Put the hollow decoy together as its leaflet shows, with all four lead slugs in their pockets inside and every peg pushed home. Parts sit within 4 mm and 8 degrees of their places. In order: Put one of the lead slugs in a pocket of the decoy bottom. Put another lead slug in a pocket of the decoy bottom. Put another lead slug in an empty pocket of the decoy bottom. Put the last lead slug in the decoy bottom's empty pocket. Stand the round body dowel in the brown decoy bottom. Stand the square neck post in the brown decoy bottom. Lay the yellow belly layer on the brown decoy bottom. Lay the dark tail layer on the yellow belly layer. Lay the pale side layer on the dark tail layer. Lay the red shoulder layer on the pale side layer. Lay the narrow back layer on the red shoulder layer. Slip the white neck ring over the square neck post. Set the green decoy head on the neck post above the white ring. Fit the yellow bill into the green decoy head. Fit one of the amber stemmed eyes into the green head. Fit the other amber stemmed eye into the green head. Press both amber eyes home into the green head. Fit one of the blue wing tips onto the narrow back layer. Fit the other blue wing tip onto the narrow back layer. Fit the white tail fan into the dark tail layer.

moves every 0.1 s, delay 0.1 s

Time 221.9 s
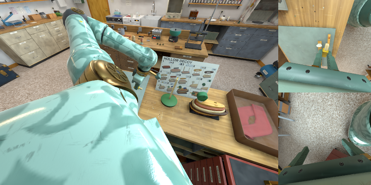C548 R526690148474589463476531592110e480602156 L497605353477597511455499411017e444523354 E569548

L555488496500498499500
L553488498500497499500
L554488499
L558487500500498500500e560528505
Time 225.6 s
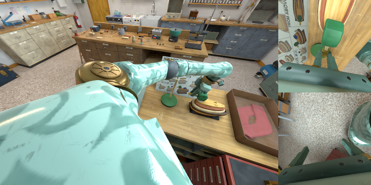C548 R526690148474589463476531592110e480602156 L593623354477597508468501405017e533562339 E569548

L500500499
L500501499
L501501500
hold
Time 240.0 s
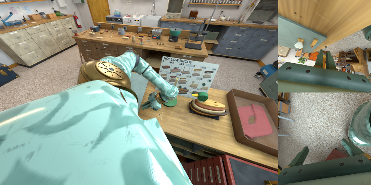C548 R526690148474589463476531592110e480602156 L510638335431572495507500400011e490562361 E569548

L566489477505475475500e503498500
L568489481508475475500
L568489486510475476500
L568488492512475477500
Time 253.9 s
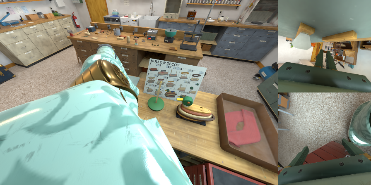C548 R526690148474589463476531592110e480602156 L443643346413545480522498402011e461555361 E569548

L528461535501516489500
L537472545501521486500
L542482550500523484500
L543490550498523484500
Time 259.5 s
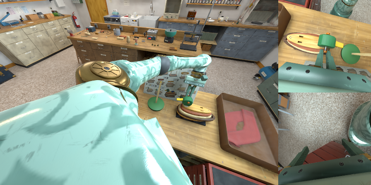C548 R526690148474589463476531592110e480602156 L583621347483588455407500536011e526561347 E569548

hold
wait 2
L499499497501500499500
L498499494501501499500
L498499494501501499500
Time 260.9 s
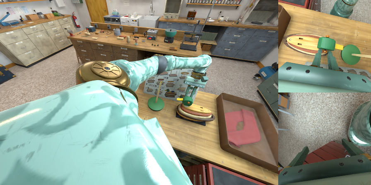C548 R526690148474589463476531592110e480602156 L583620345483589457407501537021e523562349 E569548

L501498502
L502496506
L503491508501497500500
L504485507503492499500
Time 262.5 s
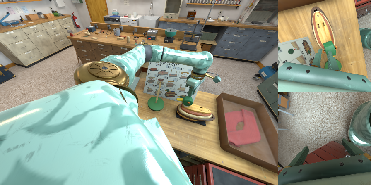C548 R526690148474589463476531592110e480602156 L583612343510599488424500435021e505553360 E569548

L496501494504476506540
L496501494504477506540
L496501494503479505540
L497501495502483504514
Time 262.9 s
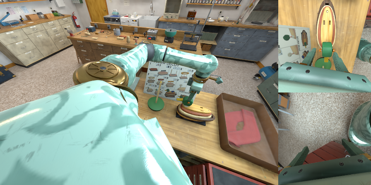C548 R526690148474589463476531592110e480602156 L581613340505600497451499413061e508551359 E569548

L497502496501488504500
L498502497501493502500
L499501498501496501500
L499501499
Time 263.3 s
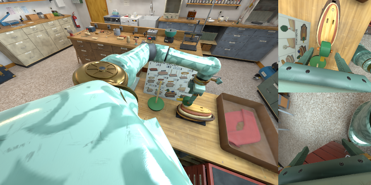C548 R526690148474589463476531592110e480602156 L580614339501600499465499406070e510550358 E569548

hold
hold
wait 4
L500505500
L500510500500501499500
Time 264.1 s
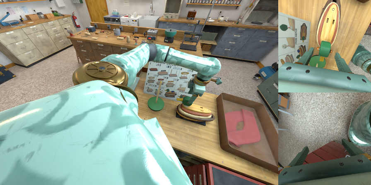C548 R526690148474589463476531592110e480602156 L580614339501600499466500406070e510550358 E569548

L500514500
L499515499
L500511499
L500505499
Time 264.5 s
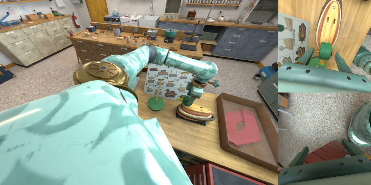C548 R526690148474589463476531592110e480602156 L580620339501600499465500406070e510553358 E569548

L500501500
hold
L500500500500500500460
L500499500500500500460
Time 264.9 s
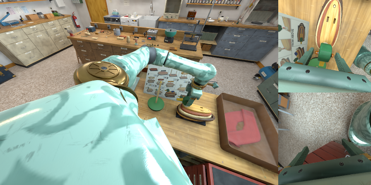C548 R526690148474589463476531592110e480602156 L580621339502600499465500406070e510554358 E569548

L500499500500500500460
L500500500500500500460
L500500500500500500460
L500500500500500500460
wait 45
L499500500
L499500501501499501500
hold
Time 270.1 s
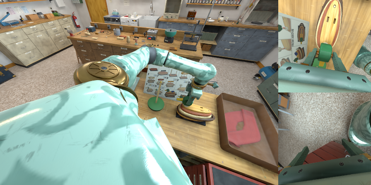C548 R526690148474589463476531592110e480602156 L580621339502600499465500406051e510554358 E569548

hold
hold
hold
hold
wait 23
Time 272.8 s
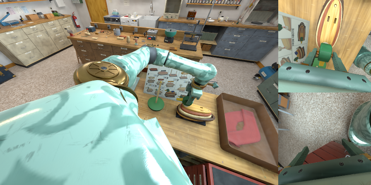C548 R526690148474589463476531592110e480602156 L580621339501600500466500406051e511554357 E569548

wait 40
L498499500
hold
L498500499
L499500499
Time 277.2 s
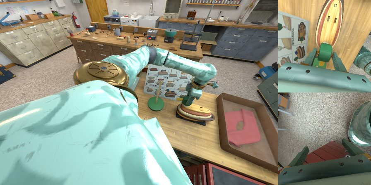C548 R526690148474589463476531592110e480602156 L580621339501600500466500406051e510554358 E569548

hold
hold
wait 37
L500500500500500500511
hold
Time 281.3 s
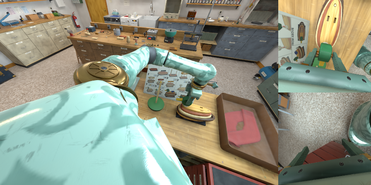C548 R526690148474589463476531592110e480602156 L579621339501600500466500406051e510554358 E569548

hold
hold
L500498500
L500492500
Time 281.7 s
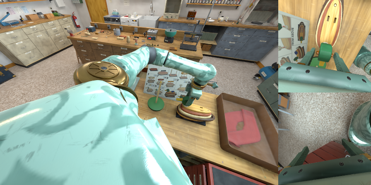C548 R526690148474589463476531592110e480602156 L579621339501600500466500406062e510554358 E569548

L499483501
L495472505
L489465514500500501460
L478471530500500501460
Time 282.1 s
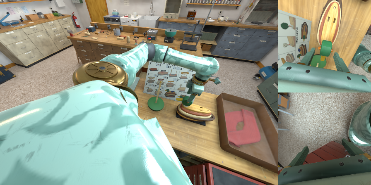C548 R526690148474589463476531592110e480602156 L578612341501600500466500406057e509550359 E569548

L467483544500499500478
L461494552
L459501554
L458505553
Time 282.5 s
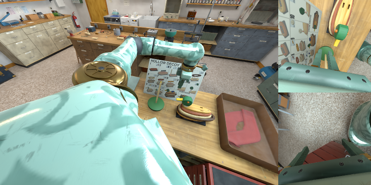C548 R526690148474589463476531592110e480602156 L566606356501600500467500406020e494546363 E569548

L457505551
L454505548
L451505546501499500500
L447506542
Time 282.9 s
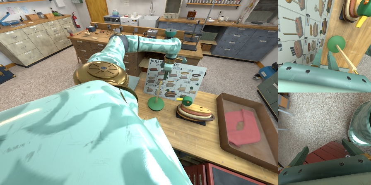C548 R526690148474589463476531592110e480602156 L545608381501600500467500406020e477545365 E569548

L444506537
L441506530500499500500
L437505524
L435505516
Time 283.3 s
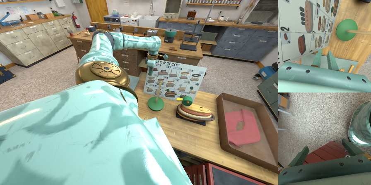C548 R526690148474589463476531592110e480602156 L521611396501600500468500405020e460541362 E569548

L434506508e458488483
L434506500e458488479
L434506494500499501500e458488475
L434505487500499501500e460486472
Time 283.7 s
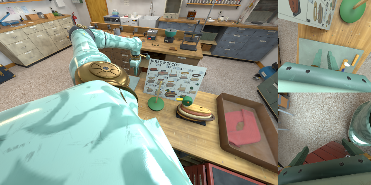C548 R526690148474589463476531592110e480602156 L492614399501600500469501405020e442535355 E569548

L436505481e460489468
L437504476
L439504472500499500500
L441506469e467493459
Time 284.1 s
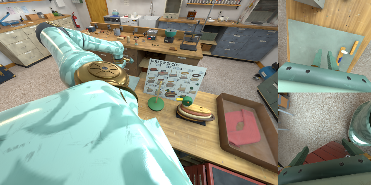C548 R526690148475589463476531592110e480602156 L465617390501600501469501405020e425530341 E569548

L442509467e470498457
L445517467e475503460
L449526469e482504468
L459537475499499500500e494498488
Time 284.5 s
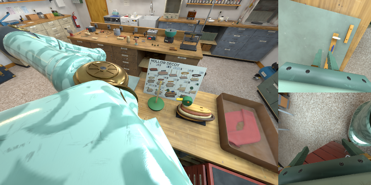C548 R526690148475589463476531592110e480602156 L441622377501600501470501405020e412529323 E569548

L470544481e505498509
L481541489e506506514
L490534495e503514509
L496523498e502516507
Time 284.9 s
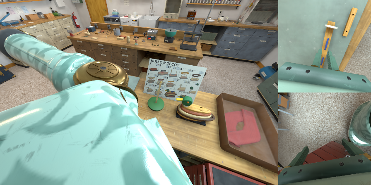C548 R526690148474589463476531592110e480602156 L429640369501600500471500404020e412530323 E569548

L499515499
L500508500
hold
L500501500
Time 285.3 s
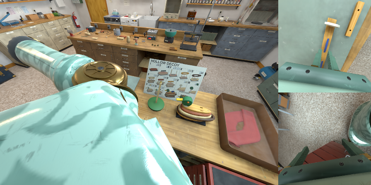C548 R526690148474589463476531592110e480602156 L428646369501600500471501404020e412535325 E569548

hold
hold
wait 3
L500505499501499500500
L500511498
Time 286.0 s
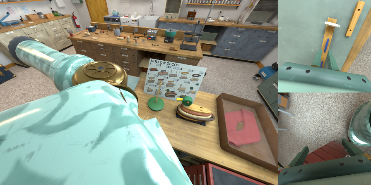C548 R526690148475589463476531592110e480602156 L428646369501600500471500404020e412536325 E569548

L500516498
L500517499
L499512500
L499506500
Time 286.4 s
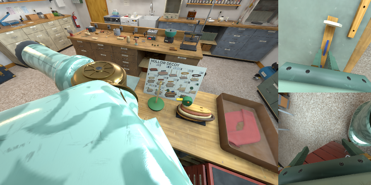C548 R526690148474589463476531592110e480602156 L428653369501600501472501404020e413540326 E569548

hold
hold
L501499500500500500480
hold
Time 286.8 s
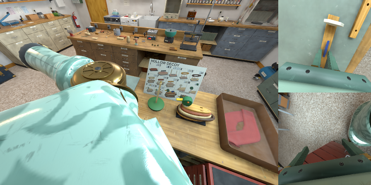C548 R526690148474589463476531592110e480602156 L428654369501600501472501404020e413541327 E569548

L500500500
hold
hold
hold
L500492500
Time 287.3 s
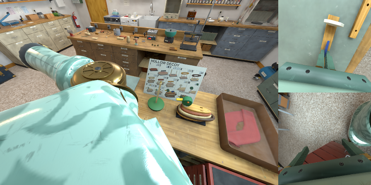C548 R526690148474589463476531592110e480602156 L428654369501600501472501404005e413541327 E569548

L501482500
L507469503e498479496
L516460508e500473497
L533462517e509476511
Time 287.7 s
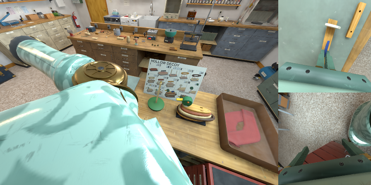C548 R527690148475589463476531592110e481602156 L430645370501600501472501404005e413535326 E569548

L549470525e518486525
L559480529e524495533
L562486531500501500500e527503535
L563488530e530507535
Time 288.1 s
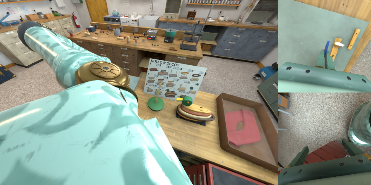C548 R526690148474589463476531592110e480602156 L451633380501600501471501404005e419528334 E569548

L563489529e532509533
L564489525e534511531
L565488522500501500500e536513529
L566487518e535516525
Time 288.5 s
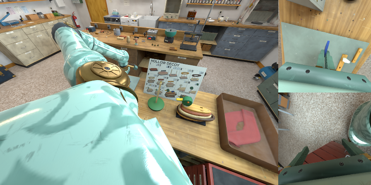C548 R526690148474589463476531592110e480602156 L478628392501600501471501404005e433532348 E569548

L567486514
L567486509
L567487504
L568487498
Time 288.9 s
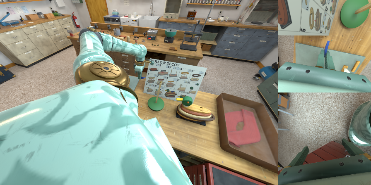C548 R526690148474589463476531592110e480602156 L507622397500600500470500405005e449538358 E569548

L567486492500501500500
L566485485
L565486480
L563486474
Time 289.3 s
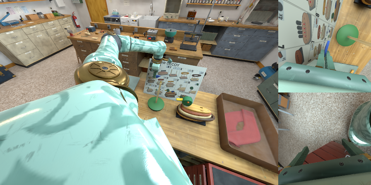C548 R526690148474589463476531592110e480602156 L535616392500600500469500405005e468544364 E569548

L560486470500501500500e547501501
L558487465
L555487461
L552487456
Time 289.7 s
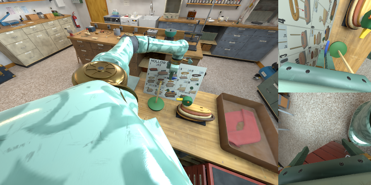C548 R526690148474589463476531592110e480602156 L558611381500600500468500405005e489545364 E569548

L550487454500501499500
L548489451
L546492449
L546498448
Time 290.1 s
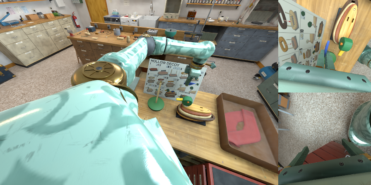C548 R526690148474589463476531592110e480602156 L582605359500600500467500405005e508545360 E569548

L544507450500501500500
L538522456
L530535464
L519539477
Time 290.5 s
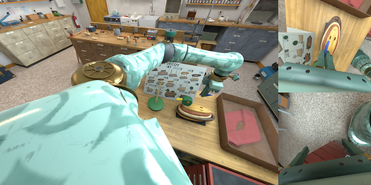C548 R526690148474589463476531592110e480602156 L598609341499600500467500406005e527547349 E569548

L509536489
L502527497
L500518500
L500509500
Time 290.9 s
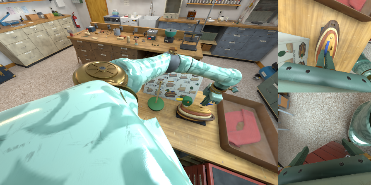C548 R526690148474589463476531592110e480602156 L604624334500600500467500406005e533555342 E569548

L500505501
hold
L499500500
hold
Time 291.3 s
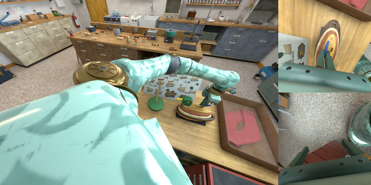C548 R526690148474589463476531592110e480602156 L604627334500600500467500406005e534556342 E569548

hold
hold
L500500500499500500500
L499503499
L499505499
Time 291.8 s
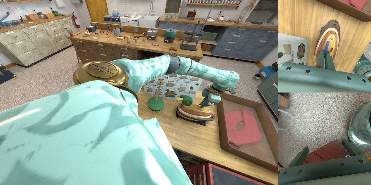C548 R526690148474589463476531592110e480602156 L604626334500600500467500406005e533556342 E569548

L499505499
L500505499
L500506500
L500506500
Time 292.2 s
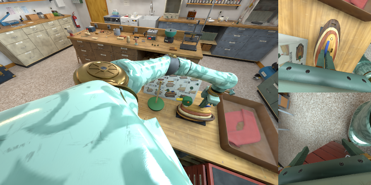C548 R526690148474589463476531592110e480602156 L604629333500600499467499406005e533558341 E569548

L499505500
L499504500
hold
L500501500
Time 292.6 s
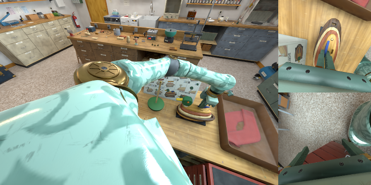C548 R526690148474589463476531592110e480602156 L604631333500600500467500406005e533559341 E569548

Le501497500
hold
hold
L500500500500500500510
